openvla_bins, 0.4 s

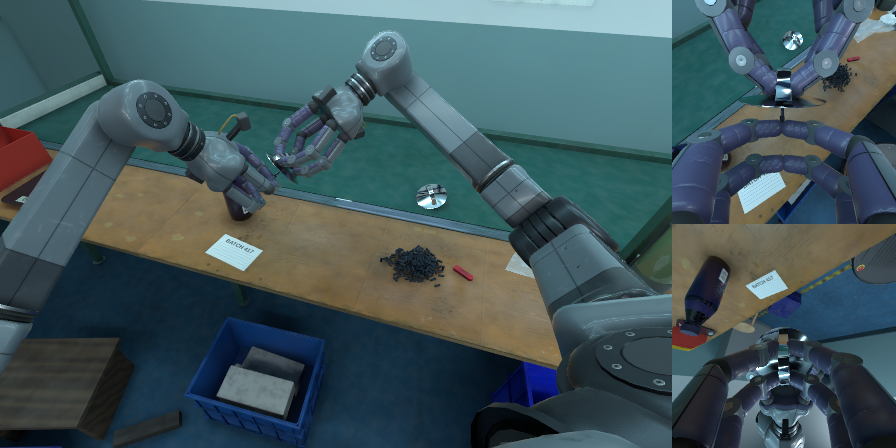R -92 -126 660, -72 68 17, 51 67 -54, 4, tips 22 -12 175, 22 11 175, -22 11 174, -22 -11 174. L -142 -72 675, 50 31 81, 50 67 -55, 0, tips 22 5 157, 22 -10 158, -22 -7 156, -22 7 156. Camera 639, 0 -72 -69

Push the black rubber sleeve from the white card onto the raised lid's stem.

128 128 128 128 128 128 0 128 128 128 128 128 128 128 128 128 128 128 128 131 126 126 128 128 128 0 128 127 127 128 127 129 128 128 128 128 128 128
